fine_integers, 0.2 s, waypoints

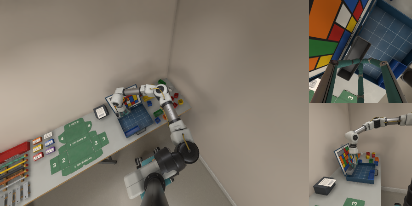R 573 45 955, 4 1 -100, -100 -9 -4, 0, tips 0 -7 198, 4 3 199, -4 3 198. Base. Head -25 60. Camera 40 -32 1979, 44 -21 -87, -43 -90 0
57330,4486,95537,-22905,20962,-392,0,0,-748,19831,372,315,19862,-441,330,19833,0,0,0,-4414,10528

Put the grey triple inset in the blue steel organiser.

57539,4584,94919,-22882,20932,-410,1431,0,725,19291,-1471,-896,18895,1430,-773,18962,-5,12,1,-4410,10527
